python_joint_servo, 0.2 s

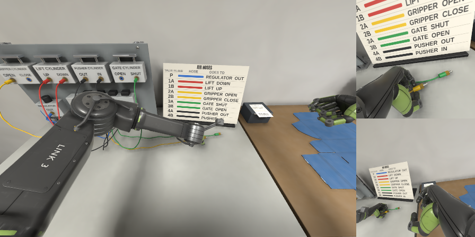R joints 125 101 -103 97 -56 63 -158, 413 -438 1088, 15 77 -62, 98 -18 1, 15, tips 17 25 106, 17 68 107, 6 43 74, -10 40 66, -21 39 59. L joints 97 0 -117 87 -130 57 -51, 524 -128 847, 8 -37 -93, -98 -21 0, 5, tips 18 -32 106, 19 -60 108, 6 -43 74, -10 -41 67, -21 -39 59. Torso joints 364. Base. Camera 106 -5 1342, 76 -1 -65, -2 -100 0
right.servo_j([2.175, 1.770, -1.804, 1.693, -0.975, 1.108, -2.756])
right.gripper.move(0.015)
right.move_thumb(0.017, 0.025, 0.106)
right.move_index(0.017, 0.068, 0.107)
right.move_middle(0.006, 0.043, 0.074)
right.move_ring(-0.010, 0.040, 0.066)
right.move_little(-0.021, 0.039, 0.059)
left.servo_j([1.685, -0.006, -2.036, 1.526, -2.266, 1.003, -0.893])
left.gripper.move(0.005)
left.move_thumb(0.018, -0.032, 0.106)
left.move_index(0.019, -0.060, 0.108)
left.move_middle(0.006, -0.043, 0.074)
left.move_ring(-0.010, -0.041, 0.067)
left.move_little(-0.021, -0.039, 0.059)
torso.move(0.364)
base.move(0.000, 0.000, 0.000)

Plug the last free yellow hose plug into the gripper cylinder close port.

right.move_thumb(0.017, 0.026, 0.106)
right.move_middle(0.007, 0.043, 0.075)
left.servo_j([1.684, -0.006, -2.036, 1.525, -2.265, 1.003, -0.893])
left.gripper.move(0.000)
left.move_thumb(0.017, -0.035, 0.106)
left.move_index(0.018, -0.055, 0.108)
